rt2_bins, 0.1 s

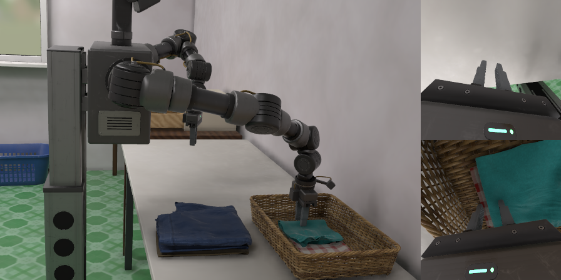R 647 -127 32, 3 7 -100, 2 -100 -7, 33. L 346 324 180, 0 0 -100, -35 -94 0, 21. Base. Camera 21 -1534 666, 20 95 -24, 98 -19 6

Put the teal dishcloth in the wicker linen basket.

0 128 127 127 128 128 128 185 128 128 128 128 128 128 207 128 128 128
